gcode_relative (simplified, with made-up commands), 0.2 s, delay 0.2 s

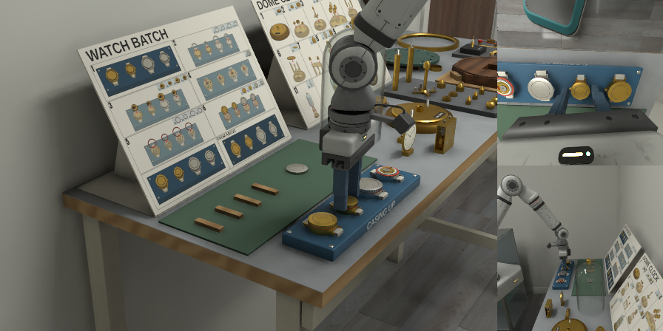R 391 331 47, 0 -1 -100, -41 91 0, 44. Camera -326 1073 565, 73 -55 -41, -61 -80 -1

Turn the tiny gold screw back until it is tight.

G91 G1 X0.0 Y0.0 Z0.5 A0.0 B-0.2 C23.9 S43.7
